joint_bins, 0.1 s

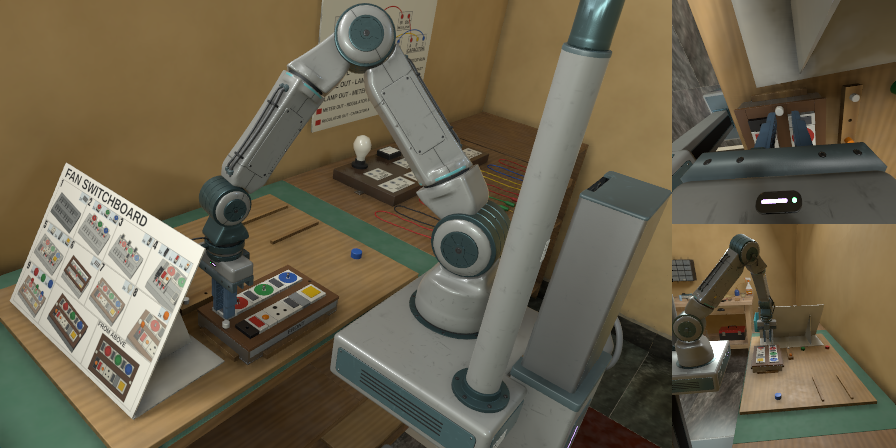R joints -8 37 41 121 -40 37 -10, 383 280 917, 0 0 -100, 100 -7 0, 21. Torso joints 563. Base. Camera -273 821 1578, 53 -69 -48, -75 -65 10

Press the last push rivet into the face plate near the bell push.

128 128 125 120 134 132 135 70 128 128 128 128
